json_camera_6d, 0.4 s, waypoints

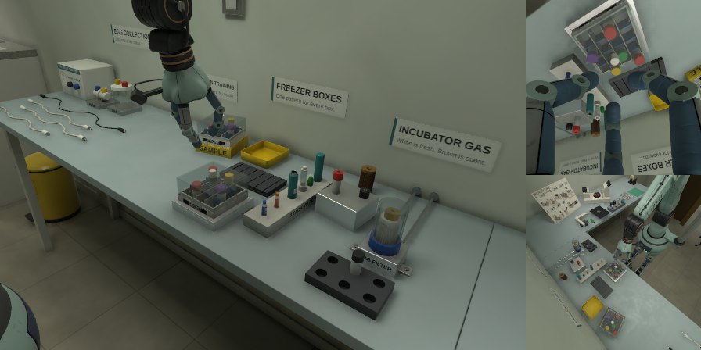R -133 -86 723, 13 77 62, 8 -63 77, 36, tips 0 -26 147, 22 13 147, -23 13 147. Base. Camera 469, 4 -88 -47
{"arm": {"position": [-0.133, -0.086, 0.723], "rotation": [-0.988, 0.048, 0.147, 0.083, -0.633, 0.770], "gripper": 0.036, "thumb": [0.000, -0.026, 0.147], "index": [0.022, 0.013, 0.147], "middle": [-0.023, 0.013, 0.147]}, "base": [0.000, 0.000, 0.000]}

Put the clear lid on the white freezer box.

{"arm": {"position": [-0.149, -0.087, 0.700], "rotation": [-0.984, 0.066, 0.165, 0.079, -0.673, 0.736], "gripper": 0.036, "thumb": [0.000, -0.026, 0.147], "index": [0.022, 0.013, 0.147], "middle": [-0.023, 0.013, 0.147]}, "base": [0.000, 0.000, 0.000]}
